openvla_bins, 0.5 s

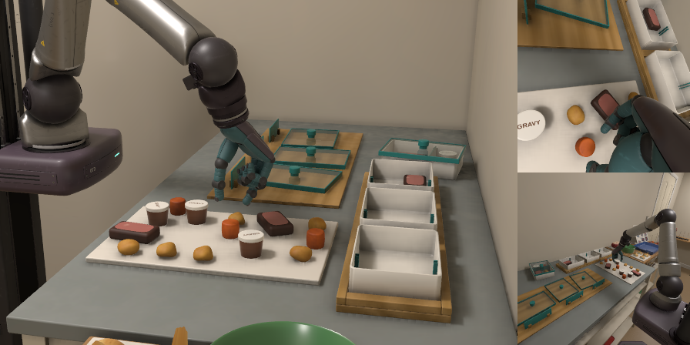R -42 39 1187, -26 96 12, 80 15 58, 25, tips 15 19 124, 15 75 126, 6 44 74, -10 40 66, -21 39 59. Base. Camera 1322, 0 -96 -30

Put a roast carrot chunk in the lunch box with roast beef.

127 132 129 129 128 129 66 128 128 128 128 128 128 128 128 128 128 128 128 128 128 128 128 128 128
